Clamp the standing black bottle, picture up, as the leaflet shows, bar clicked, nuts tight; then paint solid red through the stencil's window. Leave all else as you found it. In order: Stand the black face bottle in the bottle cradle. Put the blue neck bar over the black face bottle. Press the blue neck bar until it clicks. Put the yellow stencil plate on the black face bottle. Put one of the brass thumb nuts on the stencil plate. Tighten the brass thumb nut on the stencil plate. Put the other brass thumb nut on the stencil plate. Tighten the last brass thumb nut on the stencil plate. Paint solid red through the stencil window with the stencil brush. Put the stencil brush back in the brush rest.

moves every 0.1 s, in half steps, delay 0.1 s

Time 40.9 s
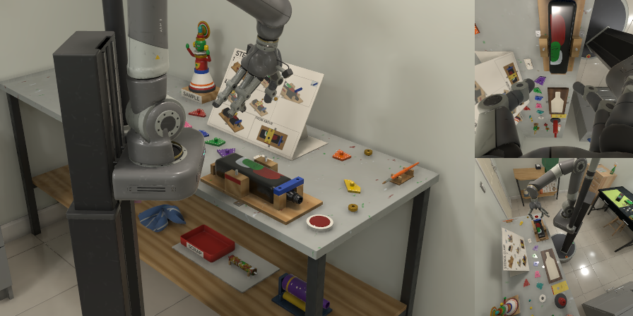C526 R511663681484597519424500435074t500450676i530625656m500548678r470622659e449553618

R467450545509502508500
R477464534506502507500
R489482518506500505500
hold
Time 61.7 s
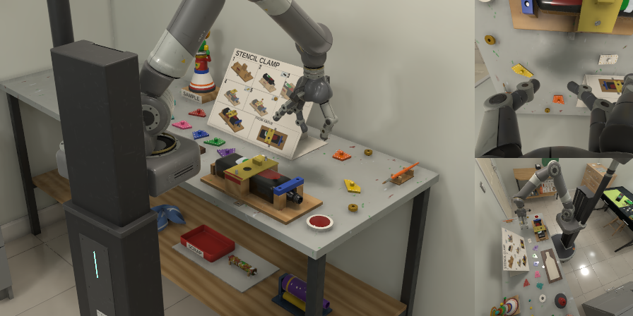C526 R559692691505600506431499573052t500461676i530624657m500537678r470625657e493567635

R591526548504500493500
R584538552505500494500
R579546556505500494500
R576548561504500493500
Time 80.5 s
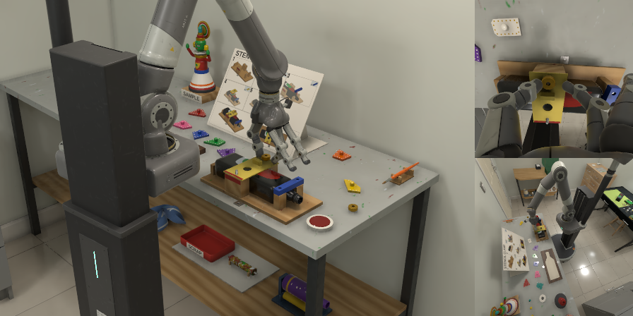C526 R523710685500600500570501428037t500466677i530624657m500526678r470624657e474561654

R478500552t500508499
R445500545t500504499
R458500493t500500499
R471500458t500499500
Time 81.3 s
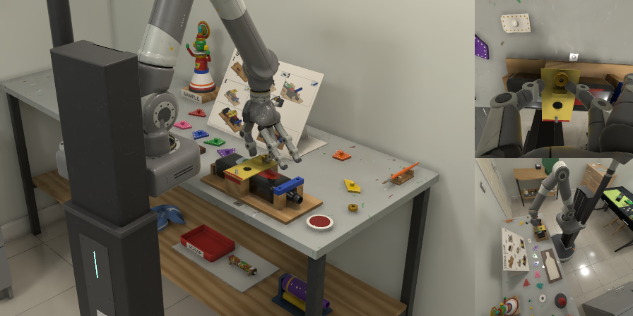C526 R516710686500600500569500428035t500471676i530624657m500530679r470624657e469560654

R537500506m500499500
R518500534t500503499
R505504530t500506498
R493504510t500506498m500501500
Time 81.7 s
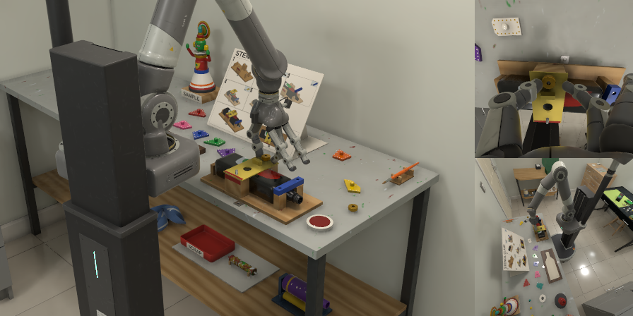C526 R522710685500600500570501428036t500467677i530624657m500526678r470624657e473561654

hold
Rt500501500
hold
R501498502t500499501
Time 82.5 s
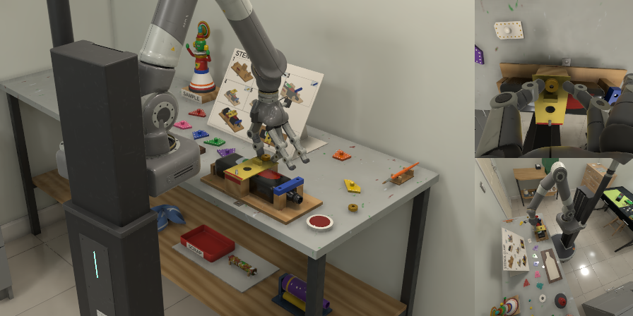C526 R522710686500600500569500428034t500469676i530624657m500527678r470624657e473561655

R532500524t500504499
R478502552t500506498
R446500543t500503499
R458498492t500501500
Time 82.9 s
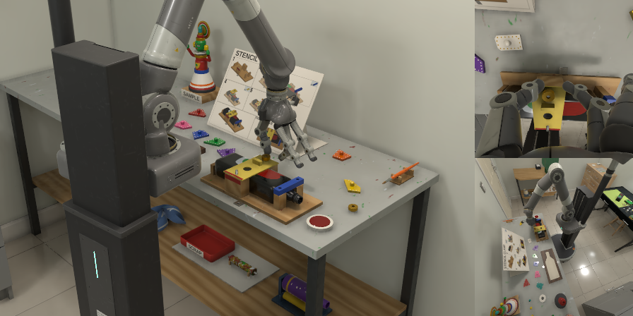C526 R526710692499600500569501428034t500470676i530624657m500527678r470624657e476563657

R471498458
R460502462
R471502467m500495499
R517500453m500493499
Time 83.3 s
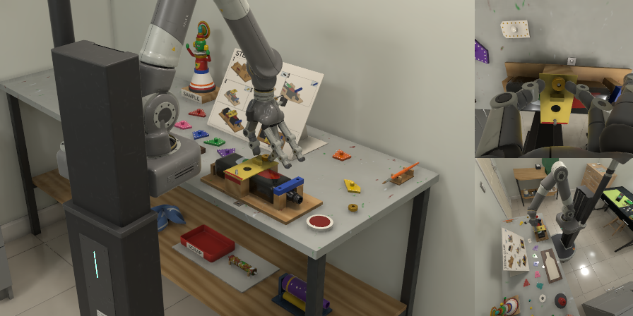C526 R517710688500600500569500428038t500471676i530624657m500533679r470624657e470560654

R546500464
R535500506m500499500
R537500533
R557502529m500501500
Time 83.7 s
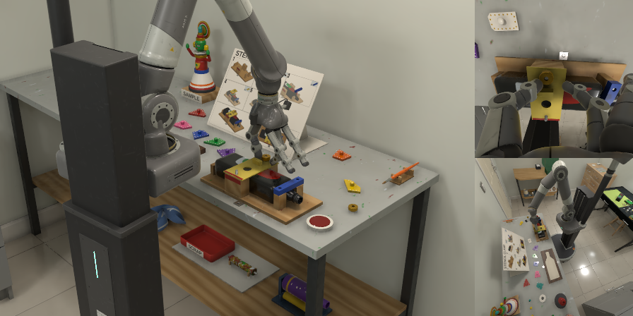C526 R521709683499600501570501428036t500466677i530624657m500526678r470624657e472560653

R536502531t500507498
R478500552t500508498
R444498544t500503499
R458500492t500499500
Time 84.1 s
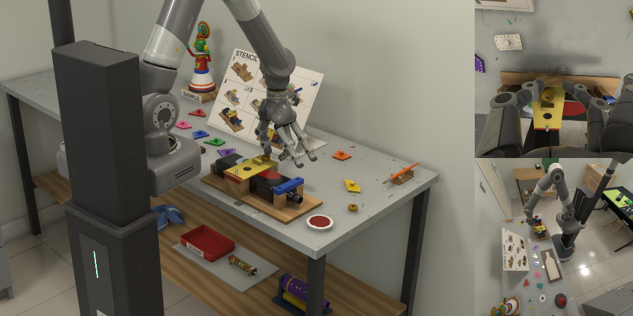C526 R526710692499600500569501428032t500471676i530624657m500527678r470624657e475563658

R472500460
R460502464
R472500469m500496499
R516500454m500493499
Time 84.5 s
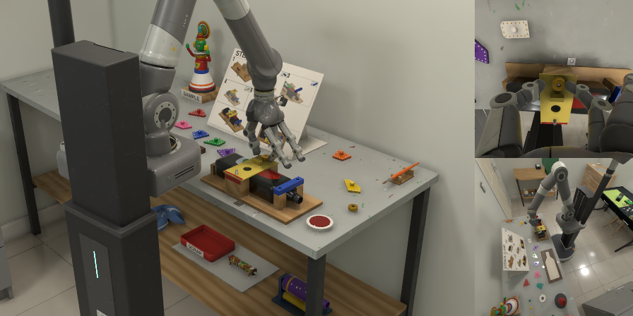C526 R517710688500600500569500428038t500471676i530624657m500533679r470624657e470560655

R543500462
R537502504m500499500
R516500533t500503500
R503502530t500506499
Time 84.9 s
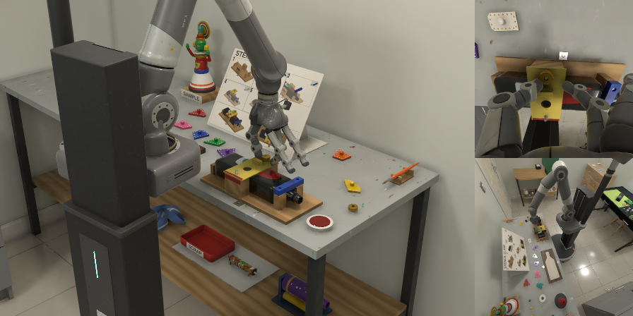C526 R521710682499600500570501428037t500466676i530624657m500526678r470624657e472560653

R495504512499480498500t500506499
R493502504499444498500
R497500503500420500500
R502500501500414500500t500501500
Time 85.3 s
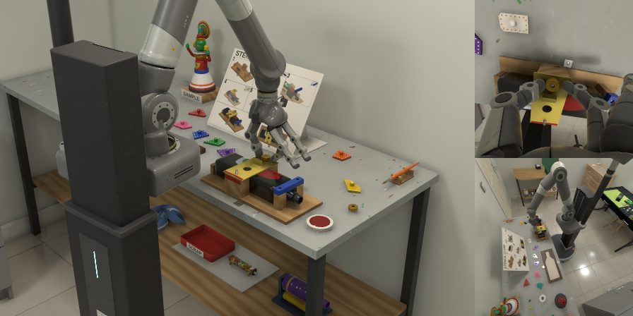C526 R521710686500600500582500443031t500472676i530624657m500526678r470624657e473561654

R502500501500434500500t500499500
R499500502500470500500
hold
R500500500501500502500t500499500
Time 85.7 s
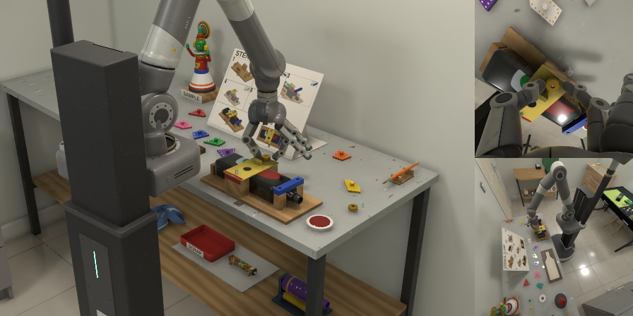C526 R521710687500600500599499487031t500472676i530624657m500526678r470624657e474561653

hold
hold
hold
hold
hold
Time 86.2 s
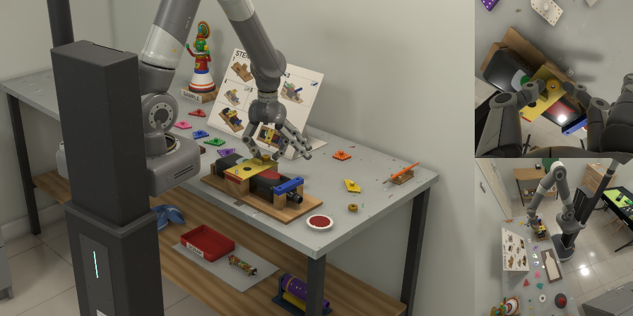C526 R521710687500600500599500487032t500471676i530624657m500526678r470624657e475561652

R501500498
hold
R501500498
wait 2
Rt500504500m500496500
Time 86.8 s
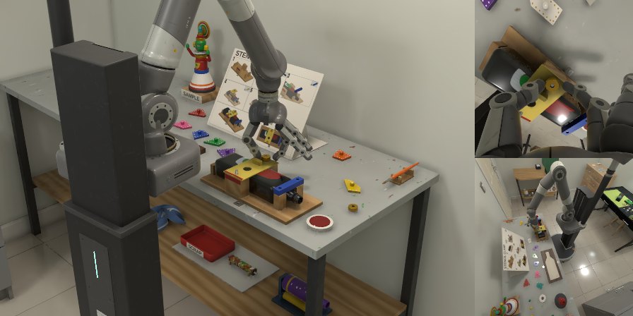C526 R521710686500600500599500487032t500471676i530624657m500526678r470624657e475561652

R500502500m500495500
Rt500499500
Rt500499500m500495500
Rm500495500
Rm500495500
Rt500501500m500499500
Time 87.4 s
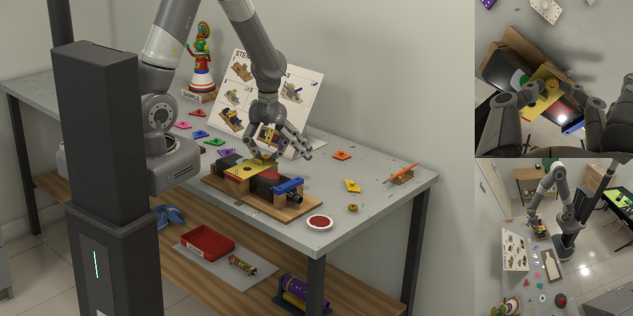C526 R522710686500600500599500487025t500471676i530624657m500519678r470624657e475561652

Rt500511497i500497503m500486494r500498501
Rt500521492i500493506m500472486r500495504
R498500501t500527489m500463479r500493506
Ri500492506m500463480r500492506
Ri500492506r500492506
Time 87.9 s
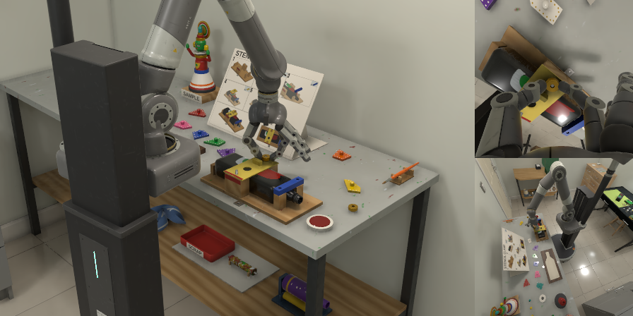C526 R521711686500600500599500487020t500474675i530618663m500518677r470619662e475561652

Ri500492506r500492506
Ri500492505r500492505
Ri500492505r500492505
Ri500492505r500492505
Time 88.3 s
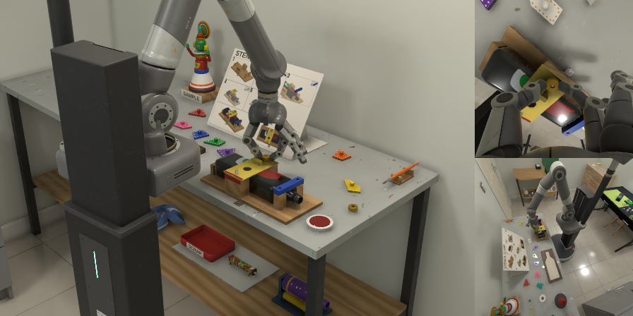C526 R521711686500600500599500487020t500475675i530608670m500518677r470608669e475561652

R500498500500502500500i500492504r500492505
R500498500500516500500
R500500500500530500500
R500500500500536500500i500495502r500499500
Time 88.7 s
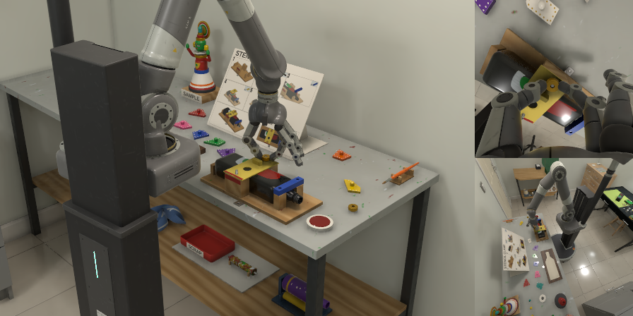C526 R521711686500600500598500479019t500475675i530599674m500518677r470600675e475561653

R499498498500540500500
R499498498500542500500e498498501
R500500500500544500500r500497501
R500500500500546500500
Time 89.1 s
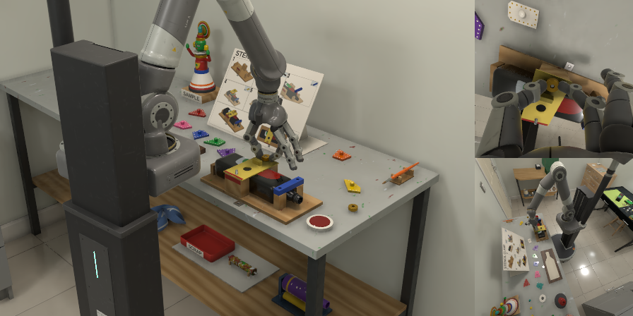C526 R521711686500600500587500450019t500475675i530595676m500517677r470599675e474561654

R500498500500546500500
R500498500500544500500r500498501
R500500500500544500500
R500498500500544500500
